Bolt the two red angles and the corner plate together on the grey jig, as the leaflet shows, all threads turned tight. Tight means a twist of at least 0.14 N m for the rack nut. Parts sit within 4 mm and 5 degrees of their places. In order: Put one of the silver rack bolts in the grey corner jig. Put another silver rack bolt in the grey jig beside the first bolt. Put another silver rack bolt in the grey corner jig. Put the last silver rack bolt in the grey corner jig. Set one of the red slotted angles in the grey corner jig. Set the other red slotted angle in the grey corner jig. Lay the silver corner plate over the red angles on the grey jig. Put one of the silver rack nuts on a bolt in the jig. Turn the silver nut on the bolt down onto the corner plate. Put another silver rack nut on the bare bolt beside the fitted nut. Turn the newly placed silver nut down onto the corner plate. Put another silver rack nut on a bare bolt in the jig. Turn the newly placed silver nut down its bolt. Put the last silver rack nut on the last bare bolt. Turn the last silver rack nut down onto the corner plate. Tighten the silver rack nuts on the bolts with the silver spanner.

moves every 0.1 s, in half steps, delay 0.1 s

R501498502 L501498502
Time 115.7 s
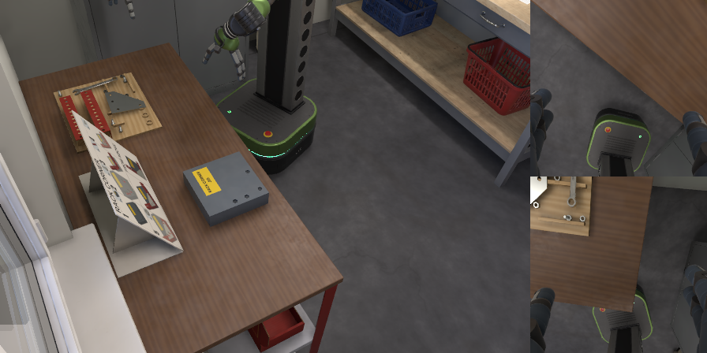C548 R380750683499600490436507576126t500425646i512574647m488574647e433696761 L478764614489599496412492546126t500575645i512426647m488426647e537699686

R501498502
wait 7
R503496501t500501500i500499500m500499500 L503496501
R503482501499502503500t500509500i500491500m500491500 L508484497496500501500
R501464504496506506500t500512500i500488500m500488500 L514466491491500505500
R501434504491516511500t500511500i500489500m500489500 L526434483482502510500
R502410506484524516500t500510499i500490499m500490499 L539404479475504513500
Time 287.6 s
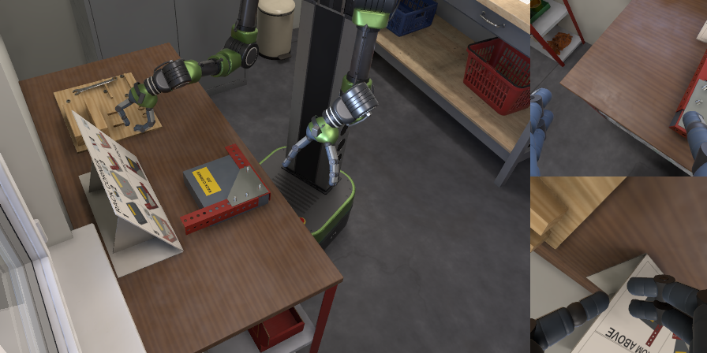C548 R406780551461582458592536483015t500483629i512516631m488516631e494763639 L544753482473577442416511553126t500575645i512426647m488426647e587764570

R447476545507500496500
R419478567511498494500
R397484584513498496500
R386490595516500497500
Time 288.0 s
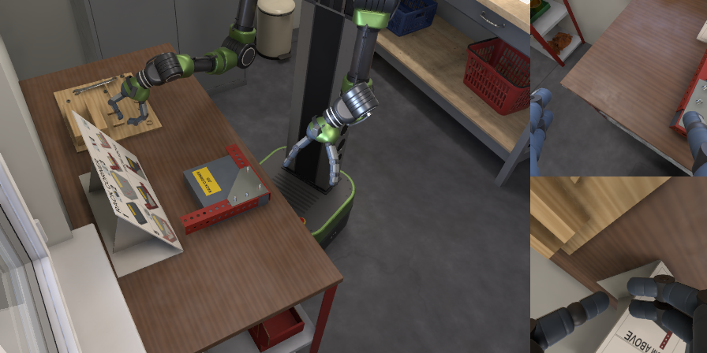C548 R398778557463584461593534485015t500483629i512516631m488516631e491762638 L544753482473577442416511553126t500575645i512426647m488426647e587764570

R381492600517500501500
R380496601518500503500
R380496603518500504500
R380498601520500504500
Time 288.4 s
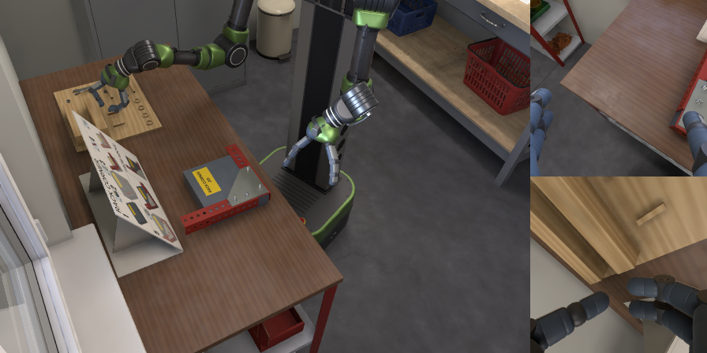C548 R380777572463588469593535489015t500483629i512516631m488516631e483761637 L544753482473577442416511553126t500575645i512426647m488426647e587764570

R378498602520500498500
R378498602522500491500
R378498602523498480500
R379500599525498468500
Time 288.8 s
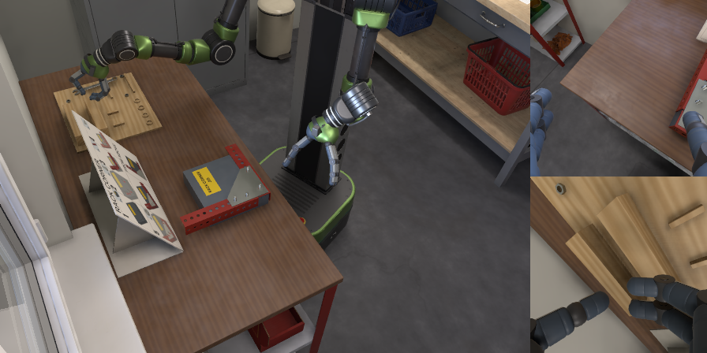C548 R361777587465591478594534493015t500483629i512516631m488516631e473757636 L544753482473577442416511553126t500575645i512426647m488426647e587764570

R381512594525496462500
R388530590526496458500
R406560578524496458500
R424582563521498461500
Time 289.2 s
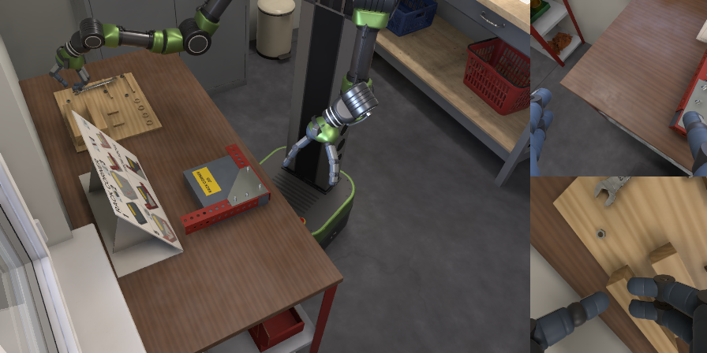C548 R343780601484598491599516498015t500483629i512516631m488516631e452747635 L544753482473577442416511553126t500575645i512426647m488426647e587764570

R452586541516498472500
R477574525511498482500
R493548511
hold
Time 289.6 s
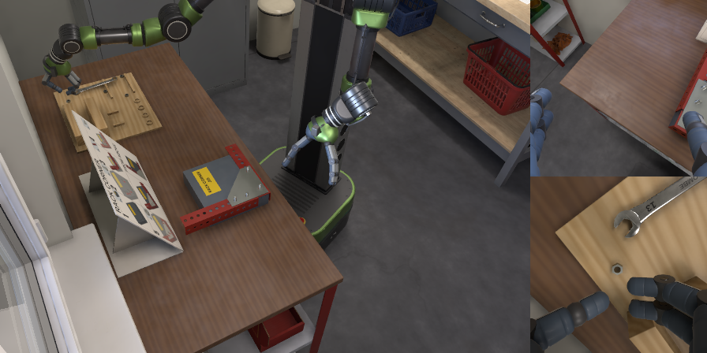C548 R335793607500600499600500500015t500483629i512516631m488516631e437733633 L544753482473577442416511553126t500575645i512426647m488426647e587764570

hold
hold
hold
hold
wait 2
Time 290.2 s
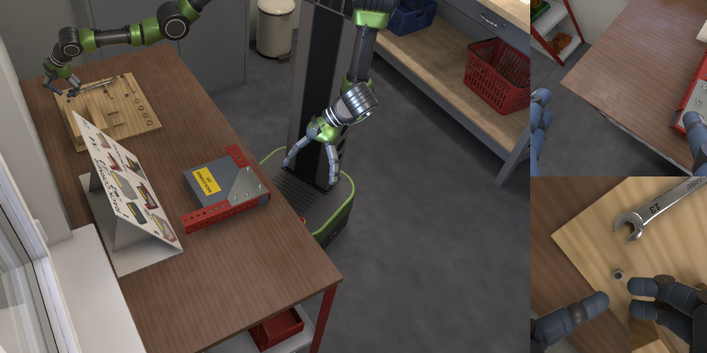C548 R335795608500600500600500500015t500483629i512516631m488516631e435731633 L544753482473577442416511553126t500575645i512426647m488426647e587764570

hold
R504498499
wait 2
R504506501
R504518501
R504530501
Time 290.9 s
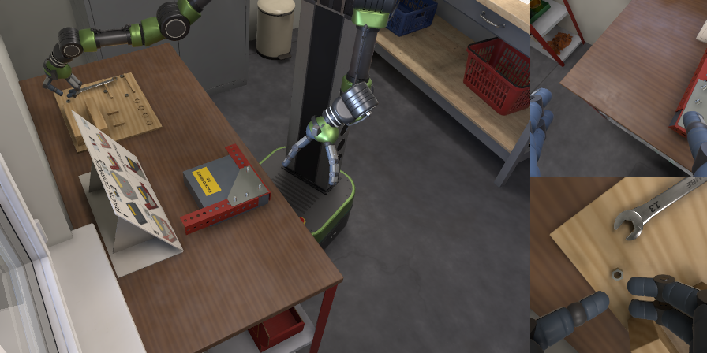C548 R335795607500600500600500500015t500483629i512516631m488516631e436731633 L544753482473577442416511553126t500575645i512426647m488426647e587764570

R502538499501500502500
R502538499
R503532501
R503520501
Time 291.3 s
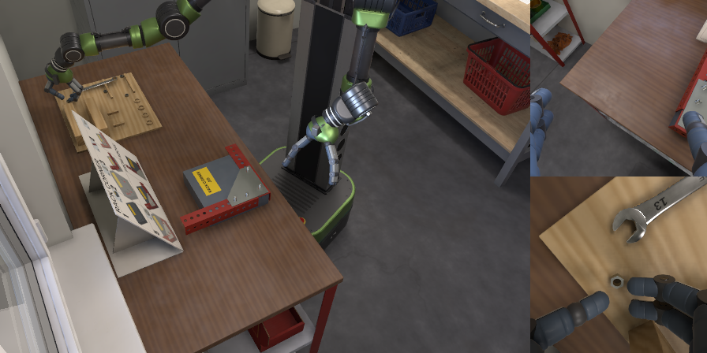C548 R336800607500600500600500500015t500483629i512516631m488516631e435730633 L544753482473577442416511553126t500575645i512426647m488426647e587764570

R503510501
R503502501
hold
hold
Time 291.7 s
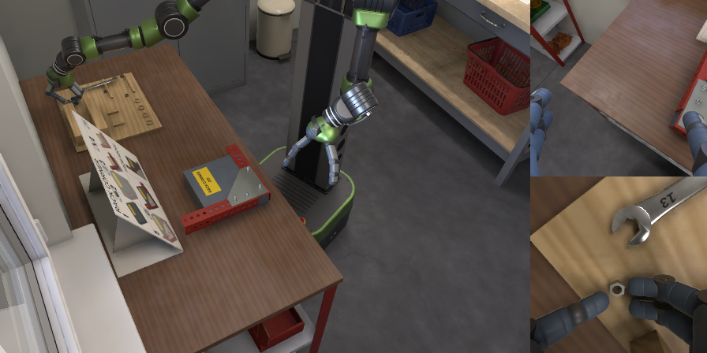C548 R336803607500600500600500500015t500483629i512516631m488516631e434730633 L544753482473577442416511553126t500575645i512426647m488426647e587764570

Rt500505500i500495500m500495500
hold
Rt500505500i500494500m500495500
Rt500505500i500494500m500495500
Rt500500501i500499500m500495500
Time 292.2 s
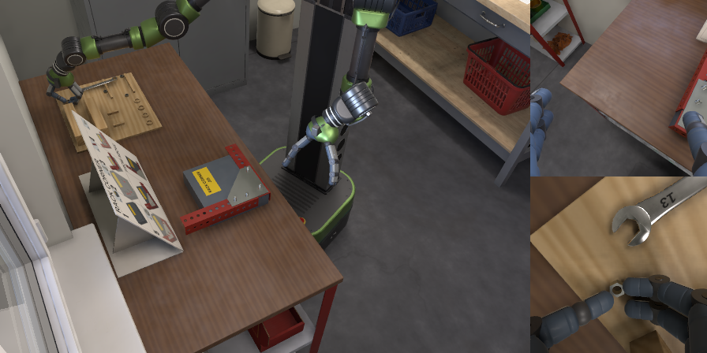C548 R336803607500600500600500500007t500487629i512512631m488511631e435730633 L544753482473577442416511553126t500575645i512426647m488426647e587764570

Rt500499500i500500499m500495500
Rt500501499i500497498m500499499
Rt500504497i500496498m500499498
Rt500504498
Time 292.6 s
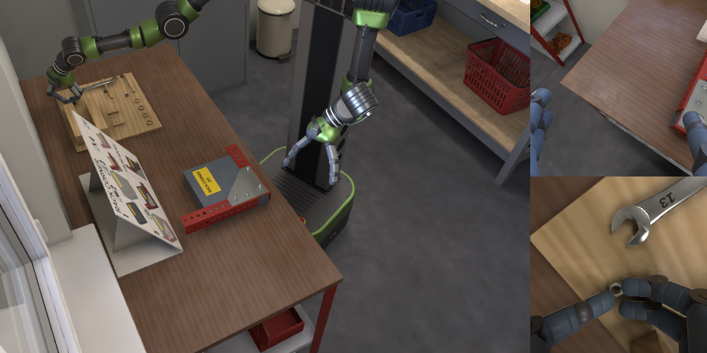C548 R336803607500600500600500500003t500488630i512511631m488507631e435730633 L544753482473577442416511553126t500575645i512426647m488426647e587764570

Rt500503499
Rm500501500
hold
Ri500496498
Rt500504498m500499500
Ri500495498
R503492501t500505497m500498499
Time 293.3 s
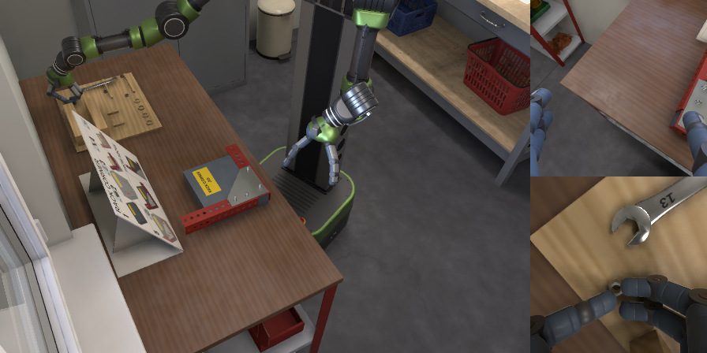C548 R336803607500600500600500500002t500490629i512510631m488507629e435730633 L544753482473577442416511553126t500575645i512426647m488426647e587764570

R503482501i500494497
R504458499499500503500
R506426498495502510500
R517400494491502518500
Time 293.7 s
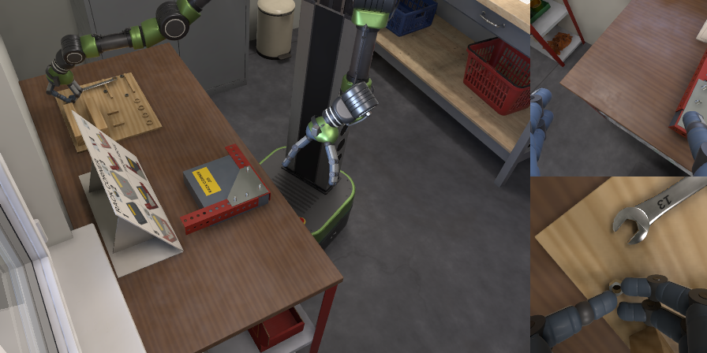C548 R336800607499600500600501500001t500490629i512511631m488505629e435730633 L544753482473577442416511553126t500575645i512426647m488426647e587764570

R534378487485500530500
R556378473481500538500
R582392460478500543500
R606418446478500543500
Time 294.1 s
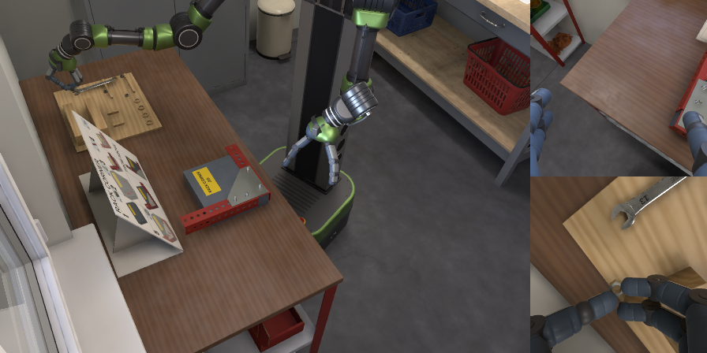C548 R340784605484598492599516499001t500490629i512511631m488505629e445741635 L544752482473577442416511553126t500575645i512426647m488426647e587764570

R623450434479500539500
R632474429479500532500
R635488424480498521500
R637496423482498514500
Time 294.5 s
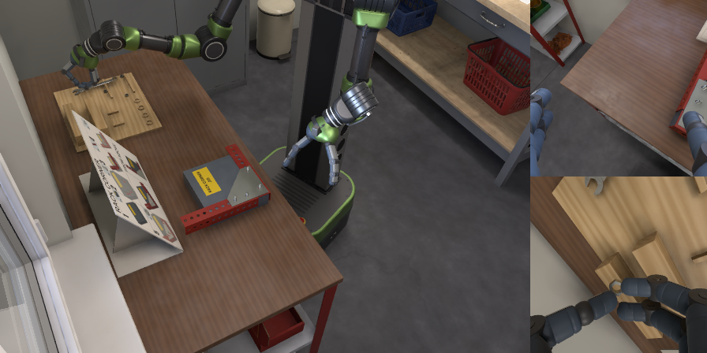C548 R354776597467593483594533496001t500490629i512511631m488505629e466755638 L544753482473577442416511553126t500575645i512426647m488426647e587764570

R635498424482498508500
R635500424483498506500
R635500424480498504500
R635502424483498506500
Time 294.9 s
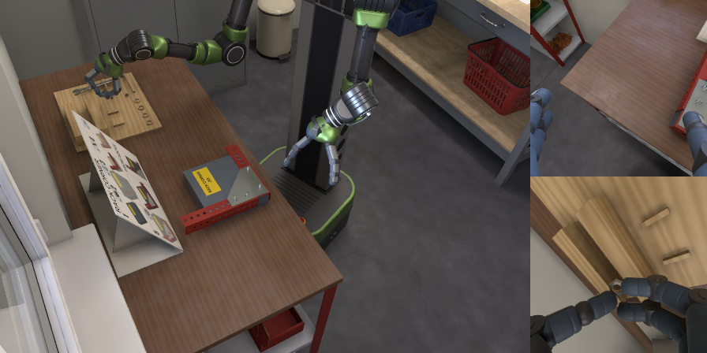C548 R374775585461588474592539493001t500490629i512511631m488505629e482761640 L544753482473577442416511553126t500575645i512426647m488426647e587764570

R632506427484498508500
R616512436486498509500
R589518452490498508500
R559518468494498506500
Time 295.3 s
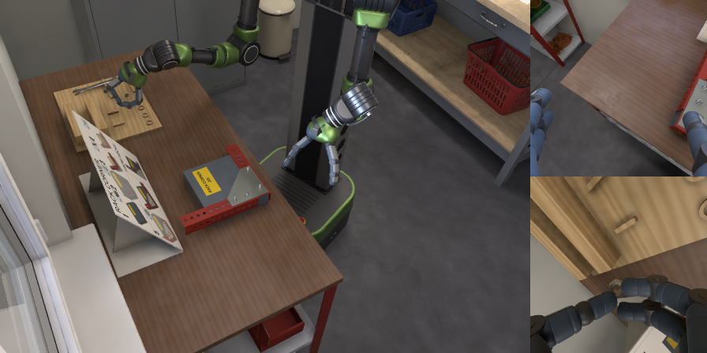C548 R396776572457584466590542490001t500490629i512511631m488505629e495764645 L544753482473577442416511553126t500575645i512426647m488426647e587764570

hold
hold
hold
R503500501
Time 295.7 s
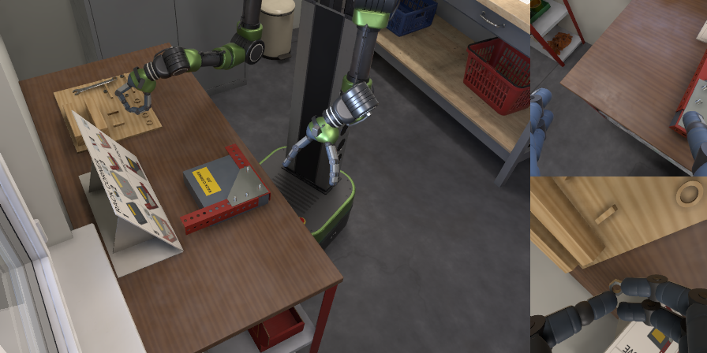C548 R401778569456582464589544490001t500490629i512511631m488505629e499765648 L544753482473577442416511553126t500575645i512426647m488426647e587764570

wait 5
R499500503
hold
Rt500504499i500493496
R501498502
hold
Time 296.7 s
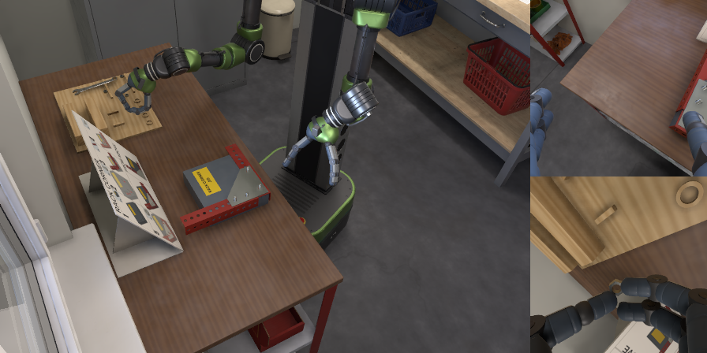C548 R401778569456582464589544490001t500490629i512511631m488505629e499765648 L544753482473577442416511553126t500575645i512426647m488426647e587764570

hold
hold
R501492502e500494500 L501492502e499494498
R501480502e500482500 L501480502e499482498
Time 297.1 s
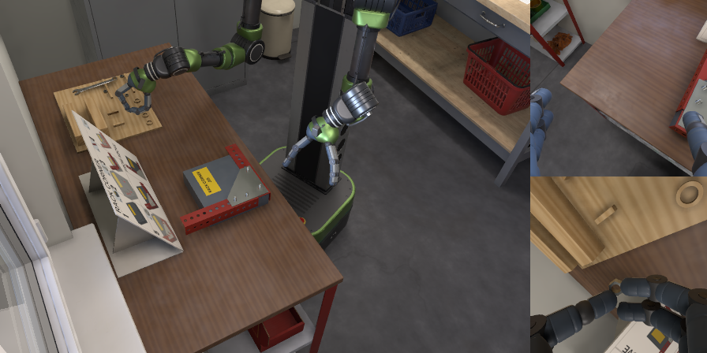C548 R401778569456582464589544490001t500490630i512510631m488505629e499765648 L544753482473577442416511553126t500575645i512426647m488426647e587764570

R501464502e500464500 L501464502e500464500
R501448502e499450498 L501448502e499450498
R501432502e497442497 L501432502e497442492
R501430502t500505497i500493496m500499500e497440497 L501430502e497440492
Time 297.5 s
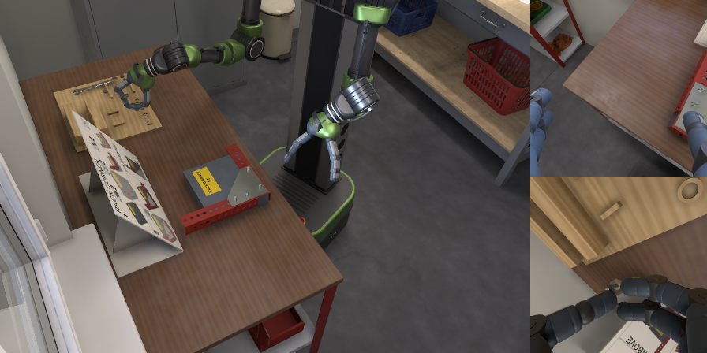C548 R401774569456582464589544490001t500490630i512510631m488505629e499761648 L544748482473577442416511553126t500575645i512426647m488426647e587760570

R501432502e497440497 L501432502e497440492
R503436501e499440498 L501436502e499440496
R503438501e499440498 L503438501e499440498
R503438501e500440500 L503438503e500440500
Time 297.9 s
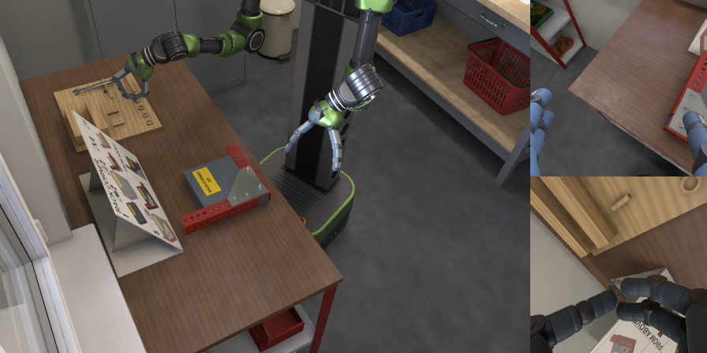C548 R401763569456582464589544490000t500490630i512510631m488504629e498752647 L544737482473577442416511553126t500575645i512426647m488426647e587751569

R501440504e500440500 L503440503e500440500
R501440504e500440500 L501440504e500440500
R501440502e499440498 L501440502e499440498
R501440502e499440498 L501440502e499440498
